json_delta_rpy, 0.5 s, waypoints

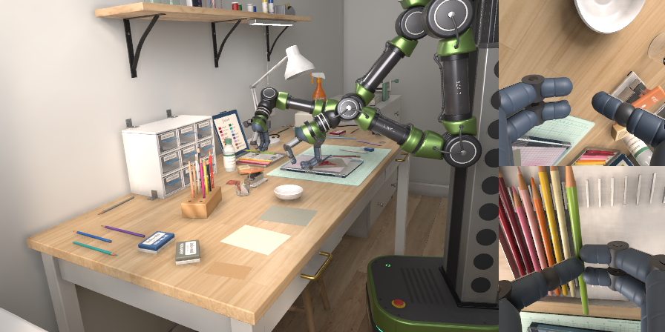R 683 -124 774, 5 14 -99, -34 -93 -15, 0, tips 0 -8 129, 12 7 131, -12 7 131. L 500 220 817, 42 0 -91, 87 26 41, 17, tips 0 17 130, 12 -16 131, -12 -17 131. Base. Camera 402 1458 1188, 19 -94 -28, -98 -18 -6

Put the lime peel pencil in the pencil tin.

{"right": {"position": {"x": 5.2, "y": 5.0, "z": -6.0}, "rotation": {"roll": 4.9, "pitch": -1.8, "yaw": -0.1}, "thumb": {"thumb_x": 0.0, "thumb_y": 13.2, "thumb_z": -9.7}, "index": {"index_x": 0.0, "index_y": -12.5, "index_z": -8.9}, "middle": {"middle_x": 0.0, "middle_y": -11.6, "middle_z": -6.6}}, "left": {"position": {"x": 0.1, "y": -0.4, "z": 0.9}, "rotation": {"roll": 0.4, "pitch": -0.1, "yaw": 0.2}, "grip": 0.14, "thumb": {"thumb_x": 0.0, "thumb_y": 0.1, "thumb_z": 0.0}, "index": {"index_x": 0.0, "index_y": -0.5, "index_z": 0.0}, "middle": {"middle_x": 0.0, "middle_y": -0.1, "middle_z": -0.1}}, "base": {"forward": -0.1, "left": -0.1, "turn_left": 0.0}}
